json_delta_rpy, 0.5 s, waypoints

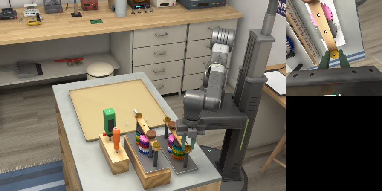R 316 559 128, 0 0 -100, -100 2 0, 26. Base. Camera 657 1628 1084, -12 -83 -55, -99 12 3

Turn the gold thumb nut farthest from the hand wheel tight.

{"arm": {"position": {"x": 0.0, "y": 0.3, "z": 1.5}, "rotation": {"roll": 0.0, "pitch": -0.1, "yaw": -4.8}, "grip": 0.32}, "base": {"forward": 1.0, "left": 0.2, "turn_left": 0.0}}
